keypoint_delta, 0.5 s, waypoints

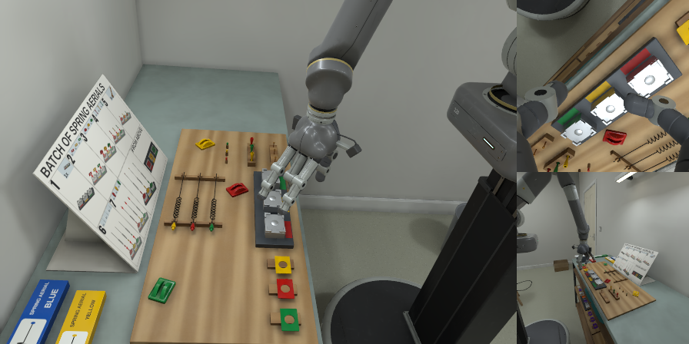R 162 568 719, 0 100 0, -70 0 -72, 59, tips 0 -51 175, 30 124 157, 0 31 160, -30 124 157. Base. Camera 708, 5 60 80, 100 -8 0

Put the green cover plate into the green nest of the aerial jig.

R483517390495500469506499528t500518487i500499501m500495498r500499501 B500500500
